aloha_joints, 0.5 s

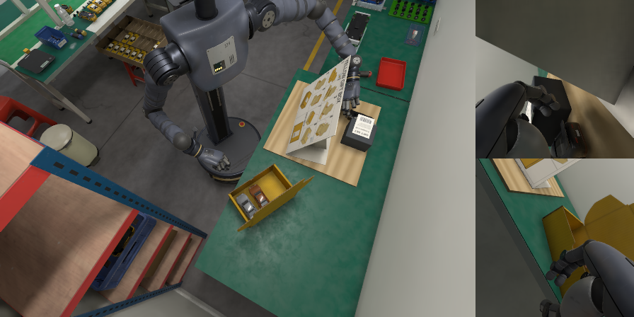R joints -26 19 12 135 47 -63 -50, 373 -231 865, 36 -3 -93, 62 75 22, 25, tips 15 27 124, 23 67 125, 6 67 125, -10 40 66, -21 40 59. L joints 3 74 -26 83 148 -34 -133, 515 461 855, 62 3 -78, -30 93 -21, 66, tips 15 -6 124, 24 -88 125, 6 -87 125, -10 -40 66, -21 -39 60. Torso joints 727. Base. Camera 759 -352 1815, -36 20 -91, 59 80 -6
[0.046, 1.288, -0.457, 1.444, 2.579, -0.600, -2.320, 0.69, 0.015, -0.006, 0.124, 0.024, -0.088, 0.125, 0.006, -0.087, 0.125, -0.010, -0.040, 0.066, -0.021, -0.039, 0.060, -0.459, 0.330, 0.204, 2.359, 0.827, -1.095, -0.876, 0.26, 0.015, 0.027, 0.124, 0.023, 0.067, 0.125, 0.006, 0.067, 0.125, -0.010, 0.040, 0.066, -0.021, 0.040, 0.059, 0.727, 0.000, 0.000, 0.000]

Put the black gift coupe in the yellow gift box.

[0.143, 1.186, -0.487, 1.320, 2.479, -0.665, -2.305, 0.69, 0.015, -0.006, 0.124, 0.024, -0.088, 0.125, 0.006, -0.088, 0.125, -0.010, -0.040, 0.066, -0.021, -0.039, 0.060, -0.458, 0.331, 0.206, 2.363, 0.827, -1.098, -0.873, 0.26, 0.015, 0.027, 0.124, 0.023, 0.067, 0.126, 0.005, 0.067, 0.125, -0.010, 0.040, 0.066, -0.021, 0.040, 0.060, 0.726, 0.000, 0.000, 0.000]
